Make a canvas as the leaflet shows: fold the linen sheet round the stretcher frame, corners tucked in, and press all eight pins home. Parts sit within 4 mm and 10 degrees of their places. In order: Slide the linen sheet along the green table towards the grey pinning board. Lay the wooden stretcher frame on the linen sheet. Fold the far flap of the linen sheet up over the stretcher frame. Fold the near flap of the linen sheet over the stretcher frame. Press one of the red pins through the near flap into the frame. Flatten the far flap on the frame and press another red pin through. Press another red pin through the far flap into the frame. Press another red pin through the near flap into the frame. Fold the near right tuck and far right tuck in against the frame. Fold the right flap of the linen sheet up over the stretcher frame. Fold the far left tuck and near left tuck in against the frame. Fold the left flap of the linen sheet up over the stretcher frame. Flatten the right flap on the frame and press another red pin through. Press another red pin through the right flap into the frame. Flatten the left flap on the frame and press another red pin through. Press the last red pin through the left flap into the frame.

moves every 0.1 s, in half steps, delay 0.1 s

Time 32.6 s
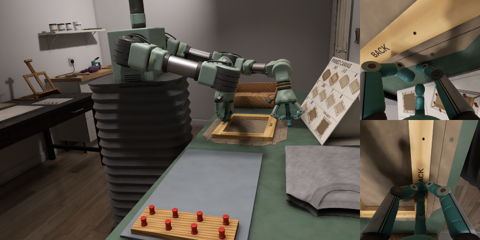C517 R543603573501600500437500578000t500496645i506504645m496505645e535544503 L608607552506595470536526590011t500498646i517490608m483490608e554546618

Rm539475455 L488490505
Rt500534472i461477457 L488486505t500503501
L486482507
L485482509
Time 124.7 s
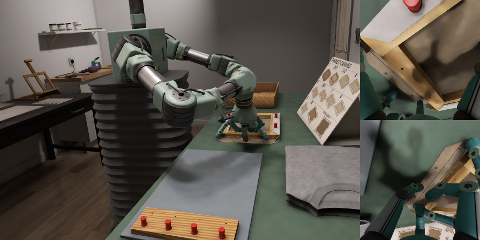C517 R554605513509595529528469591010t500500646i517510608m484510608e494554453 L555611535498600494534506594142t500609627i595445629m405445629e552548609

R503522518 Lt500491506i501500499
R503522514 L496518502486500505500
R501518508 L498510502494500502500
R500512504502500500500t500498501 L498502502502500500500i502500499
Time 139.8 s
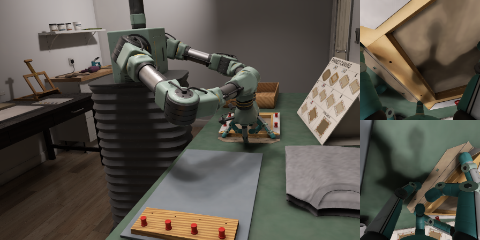C517 R554606513508596526528473592013t500495649i517509608m484510608e496552453 L562611537499600496528505596142t500610627i595445629m404444628e553547609

Rt500502499
Rt500504498 Lt500497503i501500499
Rt500505498 Li501500499
hold
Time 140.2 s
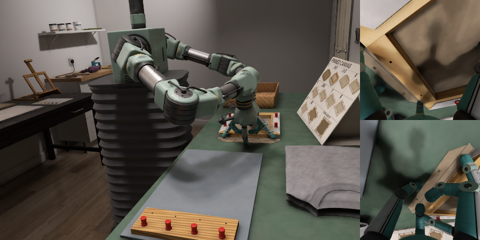C517 R554606512508596525528474592011t500497648i517509608m484510608e496552453 L562611537499600495528505596142t500610627i594446630m404444628e553547610

Li502499499
R500496504 Lt500496503
Li501499499
hold
Li499500500
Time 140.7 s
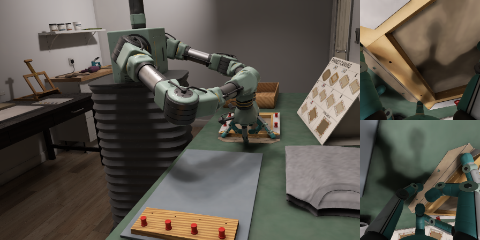C517 R554606512508596525528474592009t500500647i517509608m484510608e496552453 L562611537499600496528504596142t500609627i596445628m404444628e553547610

R500498502498500500500
hold
hold
R502508504 L503514508t500495504m503502502
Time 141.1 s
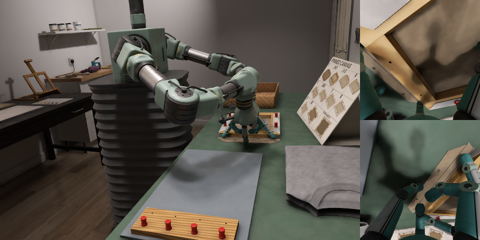C517 R554606512508597525528474592009t500500647i517509608m484510608e496552453 L562611537499600496528504596142t500609627i595445629m404444628e553547610

R503514508 Li494504505m506504505
R505516512 L502512506t500490508i487508511m513508511
R505510516 Lt500485510i480512514m518511513
R505504520 Lt500484510i481511512m518510511
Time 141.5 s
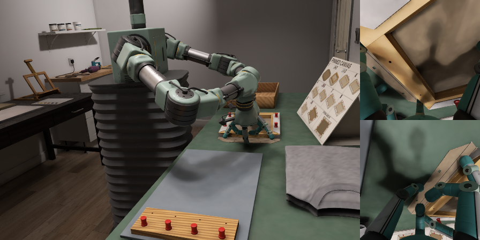C517 R554608513508597525528474592010t500502646i517509608m484510608e496553454 L562611537499600495527505596142t500609627i590448633m411448634e553547610

R505502520t500498501 Lt500484510i484510510
R503496516t500497502 Lt500486509i490507506m510507506
R503492514 L500520506t500484511i490507505m509508505
R503490514 Lt500486510i493505503m505505503
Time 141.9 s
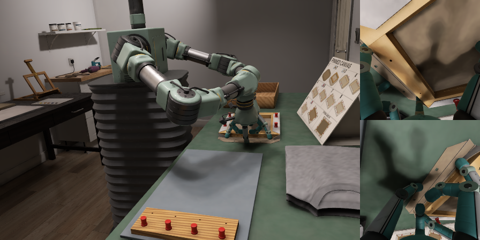C517 R555607515508597524529474592010t500499647i517509608m484510608e498553455 L562610537498600493528507596142t500608628i584451638m418450638e553547611

R503488514 Lt500488510i496503502m502504502
R503484514t500503498 Lt500489509i499501501m500502501
R503482514 Lt500495503i505497497m494499497
R503480518t500506497 Lt500496502i506497497m494498496
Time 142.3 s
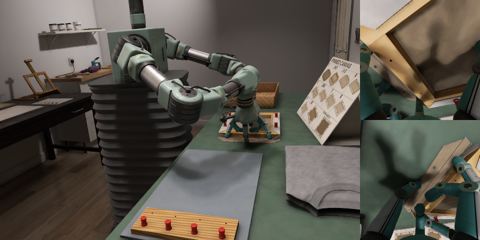C517 R555605516507597524529475592013t500494650i517509608m484510608e499552455 L562611537499600494528506596142t500608629i584451636m416450637e553547610

R503480520t500508496 Li506497497m494499496
R506480524t500509495 Lt500496503i504498497m496499497
R506482526t500510495
R506484528t500511494 Lt500494505i499501501m500500501
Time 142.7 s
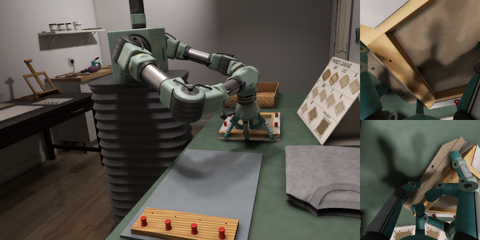C517 R556603517507597524529475592014t500493650i517509608m484510608e500551456 L562611538499600495527505596142t500609627i590448633m411448633e553547611

R504486524
R498486504t500513493 Lt500493505i498501502m502502502
R491490481t500514492 Lt500490506i494503504m506503504
R488506467t500513493 Lt500487509i489506507m511506507
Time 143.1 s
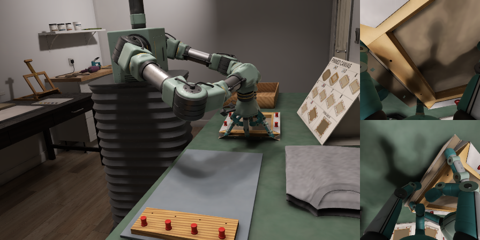C517 R556601519508597524528475593009t500500646i517509608m484510608e502550457 L562611538499600495528505596142t500609627i589449634m411449634e553547611

R487518459t500500501 Lt500486509i488507508m512507508
R490520471t500495503 Lt500489508i493505505m507505505
R495514484t500494504 Lt500491507i497502503m503502503
Lt500492506i499500501m500500501
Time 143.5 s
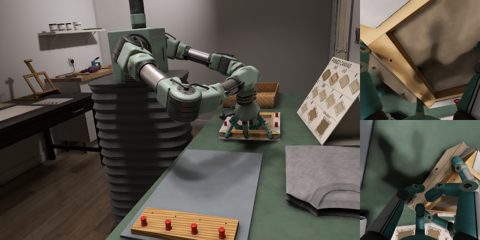C517 R554604514507597525528474592010t500502646i517509608m484510608e497551453 L562611538499600494528506596142t500609627i587450636m414450636e553547611

Lt500493505i501499500m499499499
Li499500501
Lt500490507i495503503m504502503
Lt500488508i493504505m507504505
Lt500489508i494504504m506503504
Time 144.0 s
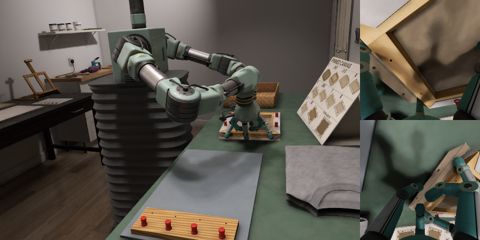C517 R555604514507597525528474592009t500500647i517509608m484510608e497551453 L562611538498600494528506596142t500609627i587450636m413450636e553547611

Lt500490507i496503503m504502503
Lt500492506i499500501m500500499
R503500510506500498500 Lt500493505i501499499m498499499
R508504522514500495500 Lt500494504i502499498m497499498
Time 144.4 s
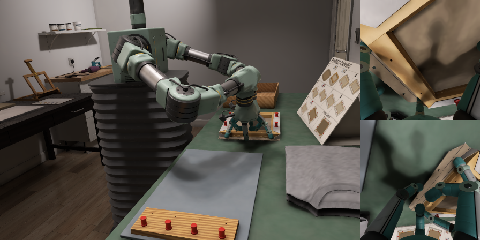C517 R555604513508597525528474592009t500500647i517509608m484510608e497551453 L562611538498600494528506596142t500609627i587450636m414450636e553547611

R508512528518500495500 Li501499499m498499499
R508520526518500495500 Lt500491506i497502502m503502502
R505524518 L498504504492504503500
R503528512 L499490508496504502500
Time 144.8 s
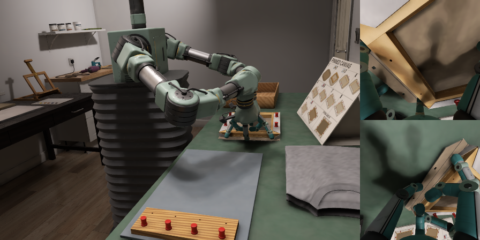C517 R556606516510594532528466590012t500496649i517509608m484510608e495555454 L563611538498600494527506596142t500609627i587450635m412449635e553547611

R503522510t500505497 L495480508500504500500t500493505i499501501m501501501
Rt500505497 L486472507504502500500t500498502i505498497m496497497
R499512508 L472476504506502498500t500504498i509495493m491495493
L456484501t500505496i509495492m492495493
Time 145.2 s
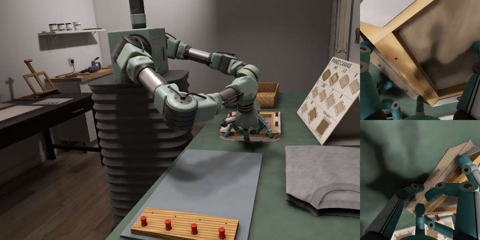C517 R556609517511593534528464589012t500504644i517509608m484510608e494556454 L562609539498600496529504596142t500604630i588449635m411449634e554545611

L454498497504500496500i506497495
Rt500496503 L462510497500500494500
L478514498500500494500
Rt500494504 L492514499500502494500
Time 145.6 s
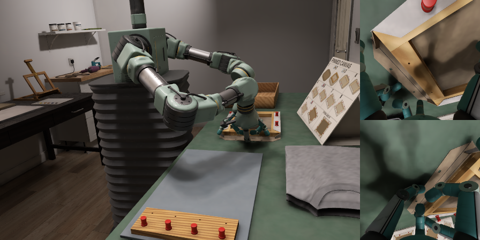C517 R557609517511593534527464589013t500505643i517509608m484510608e494557454 L556608539500600498529502596142t500608627i595445629m406446630e553545610

Rt500493504 L506508500500502494500
Rt500492505 L514502499498502494500
Rt500491505 L522496502493502492500
Rt500490506 L526494506493502492500
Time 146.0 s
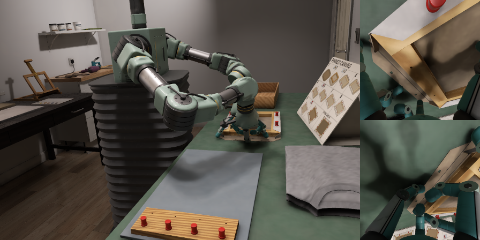C517 R557609517511593534527464589012t500504644i517509608m484510608e494557454 L556610538503600498530501595142t500608627i596445628m406446630e553546610

Rt500490506 L527494510494502494500
Rt500489506 L525496512
Rt500488506 L523498512
Rt500488506 L519500513496500500500
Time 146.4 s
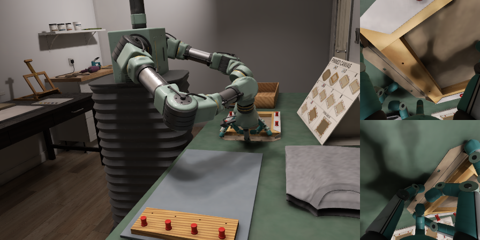C517 R557608517511593534527464589012t500503645i517509608m484510608e494556454 L560610539507600494531503595142t500608627i596445628m406446630e554546612

Rt500487507 L513500511494500502500
Rt500487507 L509502509492500503500
Rt500486507 L504506506490500503500
Rt500486507 L502510504488500503500
